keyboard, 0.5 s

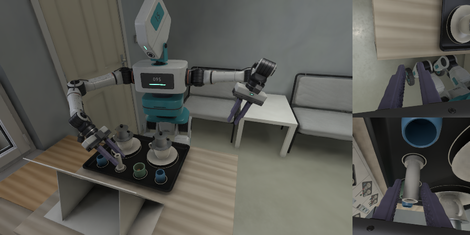R -288 593 631, 66 70 -25, 36 0 93, 39. L 253 433 705, -33 94 6, -93 -34 16, 24. Base. Camera 1438, -1 50 86, 100 3 0

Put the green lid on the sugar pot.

R> a12 r76 e2
